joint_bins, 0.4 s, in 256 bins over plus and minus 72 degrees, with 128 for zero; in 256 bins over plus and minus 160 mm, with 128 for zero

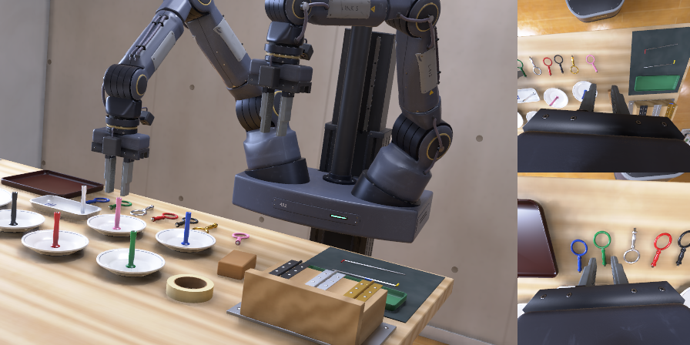R joints 18 33 4 91 -27 54 0, 492 -345 843, 0 0 -100, -1 100 0, 26. L joints -33 44 -3 62 -15 85 19, 517 -9 1031, 0 0 -100, 26 97 0, 26. Torso joints 454. Camera 1753 424 1223, -92 -34 -21, -36 92 12

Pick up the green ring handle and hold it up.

129 133 126 129 127 122 129 51 128 128 128 128 128 128 128 61 128
